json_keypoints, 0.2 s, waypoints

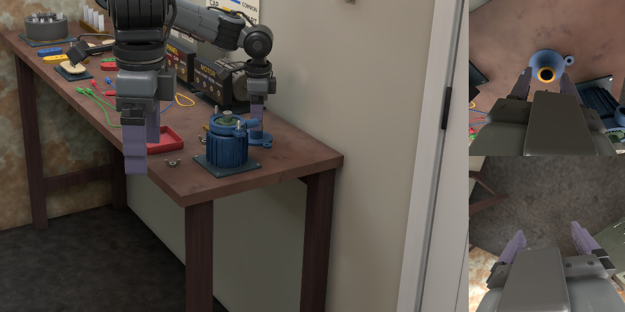R 363 -552 1175, 0 0 -100, 0 -100 0, 94. L 483 305 872, 0 0 -100, 8 -100 0, 58. Base. Camera 557 -1520 1622, -6 90 -42, 100 8 1
{"right": {"points": [362.9, -552.1, 1294.8, 362.9, -495.1, 1174.8, 362.9, -609.1, 1174.8]}, "left": {"points": [482.4, 304.1, 992.0, 485.7, 265.6, 871.8, 479.6, 343.6, 872.1]}, "base": [0.0, 0.0, 0.000]}

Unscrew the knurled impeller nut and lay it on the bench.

{"left": {"points": [478.0, 293.8, 1034.0, 474.2, 268.5, 913.9, 482.5, 320.0, 914.1]}, "base": [0.0, -0.1, 0.000]}
